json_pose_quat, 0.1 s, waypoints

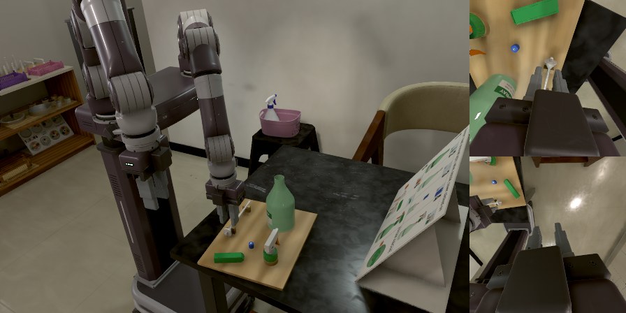R 397 -395 1051, 0 0 -100, 17 -98 0, 28. L 386 -158 819, 0 1 -100, -99 -12 0, 24. Base. Camera 909 -806 1488, -52 70 -49, 83 55 -10
{"right": {"position": [0.397, -0.395, 1.051], "rotation": [0.001, -0.996, -0.088, 0.001], "gripper": 0.028}, "left": {"position": [0.386, -0.158, 0.819], "rotation": [0.003, -0.749, 0.662, 0.002], "gripper": 0.024}, "base": [0.000, 0.000, 0.000]}

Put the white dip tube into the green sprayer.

{"right": {"position": [0.397, -0.394, 1.051], "rotation": [0.001, -0.997, -0.082, 0.003]}, "left": {"position": [0.381, -0.188, 0.817], "rotation": [0.000, -0.748, 0.663, -0.001]}, "base": [0.000, -0.001, 0.000]}
